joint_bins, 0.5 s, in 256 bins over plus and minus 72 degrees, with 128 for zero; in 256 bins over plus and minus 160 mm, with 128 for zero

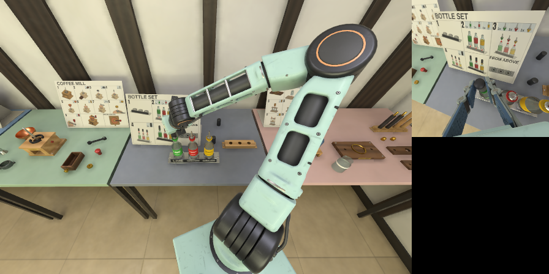R joints 64 47 88 136 77 -45 83, 516 63 229, 60 8 -79, 13 -99 0, 26. Torso joints 374. Base. Camera -7 106 730, 63 -25 -74, -37 -93 0

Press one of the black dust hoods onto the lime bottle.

125 130 124 129 122 128 132 27 128 128 128 128
